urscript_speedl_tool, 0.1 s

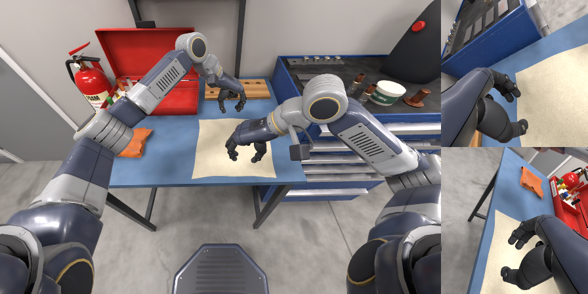R 67 382 261, 0 100 1, -97 0 26, 38, tips 15 20 124, 24 73 125, 6 73 125, -10 40 66, -21 39 59. L 37 382 475, -1 100 0, -96 -1 -28, 38, tips 15 -21 124, 24 -74 125, 6 -73 125, -10 -40 67, -21 -39 59. Base. Head 0 52. Camera 1339, 0 79 61, 100 0 0

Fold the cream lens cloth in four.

speedl(in_tool([0.000, 0.000, 0.000, 0.00, 0.00, 0.00]), a=5) # right
rq_move(154) # right
set_thumb([0.000, 0.000, 0.000]) # right
set_index([0.000, 0.000, 0.000]) # right
set_middle([0.000, 0.000, 0.000]) # right
set_ring([0.000, 0.000, 0.000]) # right
set_little([0.000, 0.000, 0.000]) # right
speedl(in_tool([0.000, 0.000, 0.000, 0.00, 0.00, 0.00]), a=5) # left
rq_move(156) # left
set_thumb([0.000, 0.000, 0.000]) # left
set_index([0.000, 0.000, 0.000]) # left
set_middle([0.000, 0.000, 0.000]) # left
set_ring([0.000, 0.000, 0.000]) # left
set_little([0.000, 0.000, 0.000]) # left
set_base([0.015, -0.225, 0.00])
set_head([0.00, 0.00])
